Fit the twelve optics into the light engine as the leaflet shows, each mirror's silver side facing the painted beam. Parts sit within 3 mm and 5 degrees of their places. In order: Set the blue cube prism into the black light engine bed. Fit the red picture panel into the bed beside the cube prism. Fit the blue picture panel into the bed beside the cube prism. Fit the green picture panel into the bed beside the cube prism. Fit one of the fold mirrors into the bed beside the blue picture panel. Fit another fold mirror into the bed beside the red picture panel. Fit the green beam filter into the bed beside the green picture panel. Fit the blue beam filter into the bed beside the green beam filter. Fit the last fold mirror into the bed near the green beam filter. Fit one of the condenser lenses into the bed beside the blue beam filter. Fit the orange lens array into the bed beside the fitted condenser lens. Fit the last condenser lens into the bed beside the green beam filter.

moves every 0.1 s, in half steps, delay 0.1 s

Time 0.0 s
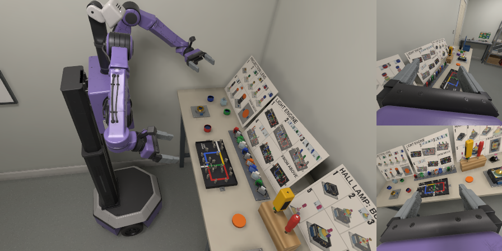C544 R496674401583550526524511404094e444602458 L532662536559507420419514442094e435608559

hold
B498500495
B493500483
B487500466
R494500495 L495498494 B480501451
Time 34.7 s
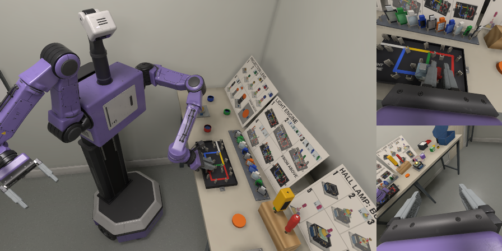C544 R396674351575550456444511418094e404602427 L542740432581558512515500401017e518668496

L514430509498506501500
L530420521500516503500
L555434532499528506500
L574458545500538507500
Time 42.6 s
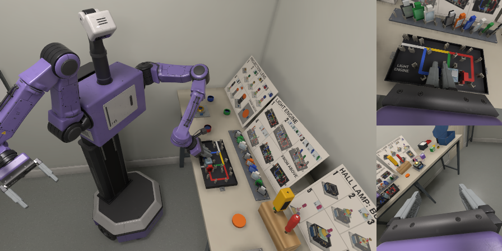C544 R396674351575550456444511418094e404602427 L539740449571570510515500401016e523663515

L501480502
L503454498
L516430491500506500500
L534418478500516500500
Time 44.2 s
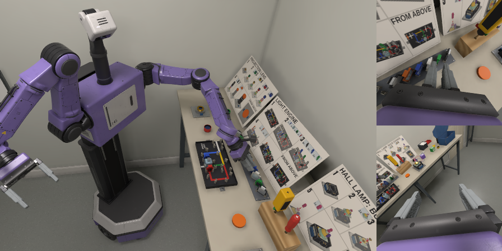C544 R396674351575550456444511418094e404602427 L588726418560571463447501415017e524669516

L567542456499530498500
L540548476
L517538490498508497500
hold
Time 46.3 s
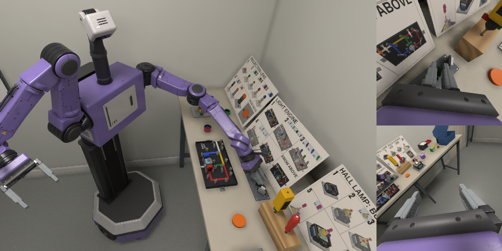C544 R396674351575550456444511418094e404602427 L599740411554570453434500425017e519683501

L498500501500500500483
hold
hold
hold
L500488500
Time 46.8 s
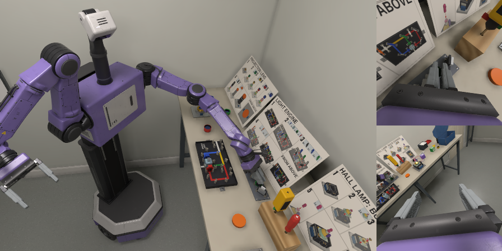C544 R396674351575550456444511418094e404602427 L599740411554570453434500425011e519683502

L500472500
L498444501
L496418501
L480406510500508500500
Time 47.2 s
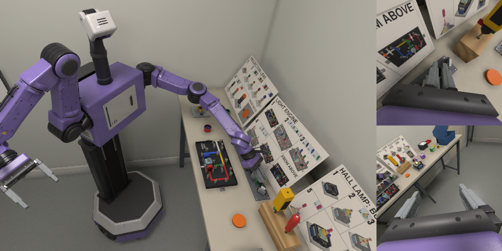C544 R396674351575550456444511418094e404602427 L599735411554570453434500425011e520681503

L450410524500518500500
L420432540501530502500
L398460554501538502500e518474635
L385482559501544502500e508492635
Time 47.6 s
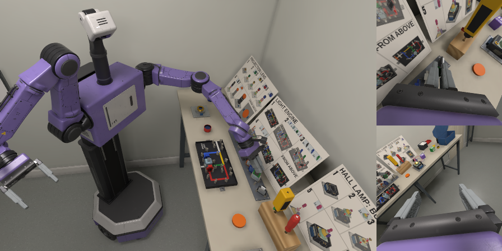C544 R396674351575550456444511418094e404602427 L591722415549570448427501432011e524673514

L379496561501548502500
L376500560500548500500
L374502561500548500500
L374504564501548502500
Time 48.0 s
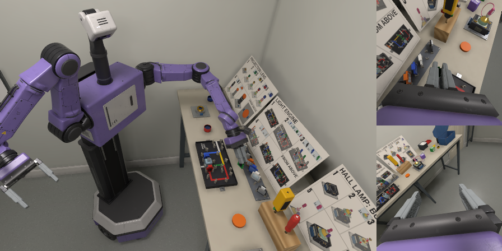C544 R396674351575550456444511418094e404602427 L572721425535570437412501452011e525672535

L374506564503548500500
L385520559503544500500
L404544548501538502500
L433560534501528502500
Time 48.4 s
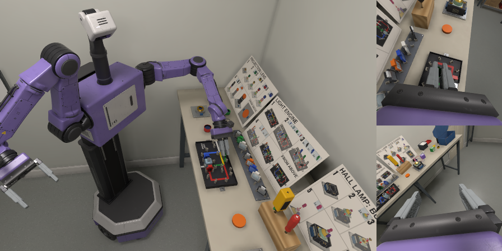C544 R396674351575550456444511418094e404602427 L553722435519570432403502476011e521672552

L462564520
L484550509
L494532502
hold
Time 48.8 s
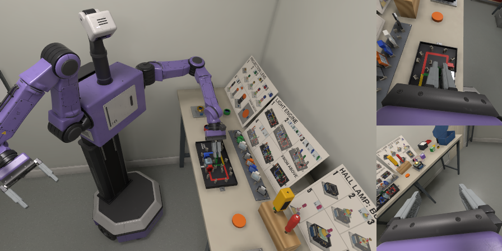C544 R396674351575550456444511418094e404602428 L547731439512571430401501485011e520675557

hold
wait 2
L500504500498500501500
L500510500497500502500
L500516500
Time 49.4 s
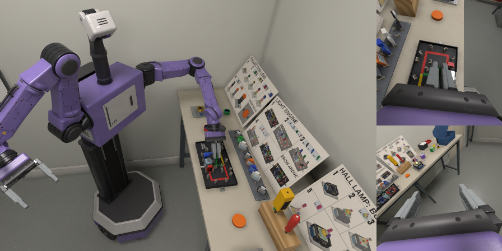C544 R396674351575550456444511418094e404602428 L547732438511571430401501485011e520675556

L500522500
L500526500
L500530500
L500528500
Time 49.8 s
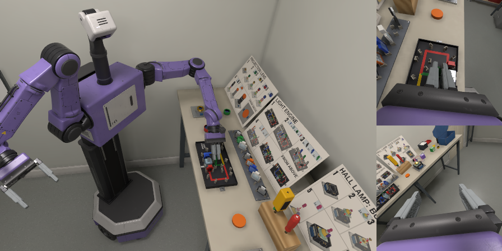C544 R396674351575550456444511418094e404602428 L546735438511570429401500485011e520676556

L500524500
L500516500
hold
hold
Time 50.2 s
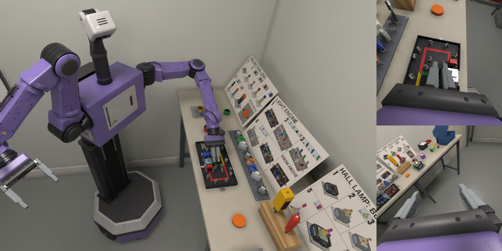C544 R396674351575550456444511418094e404602428 L546740438511570429401500485011e520678555

hold
hold
L502506499500500500510
L503502500500500500506
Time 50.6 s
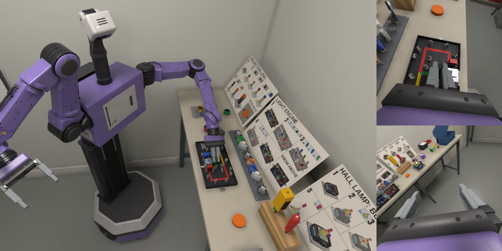C544 R396674351575550456444511418094e404602428 L546740438511570429401500485011e520678555

L500484500
L500458500500498500500
L512430503500494500500
L529418509500486500500
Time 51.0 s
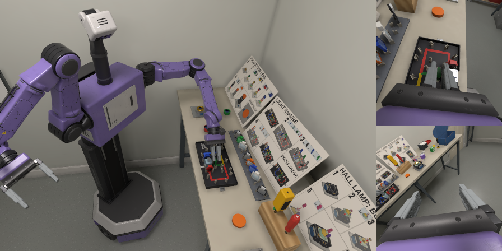C544 R396674351575550456444511418094e404602428 L547736438511570429401500484017e520677556

L559432517500474500500
L582456522500464500500
L599478527500458500500
L605492530500454500500e506500491
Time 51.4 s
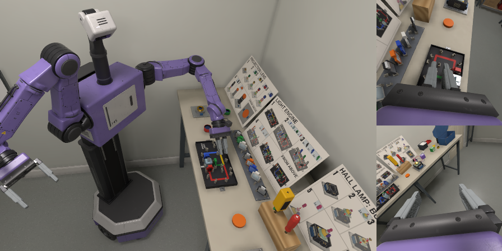C544 R396674351575550456444511418094e404602428 L556726441521570432404500470017e519673557

L608498530502454499500e508504487
L608500530502452499500
L607500531500452500500
L605502530500452500500
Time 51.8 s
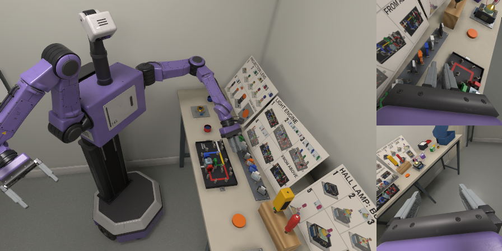C544 R396674351575550456444511418094e404603428 L574726445538570440415500447017e520673555

L600514529500456500500
L589530524502460499500
L563542519502472499500
L537546510
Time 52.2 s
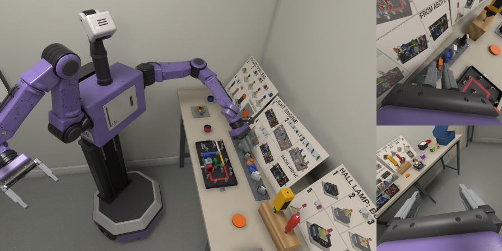C544 R396674351575550456444511418094e404603428 L590728449551570450430500428017e522674550

L515534504
L504520502
L500506500499498498500
L498502501
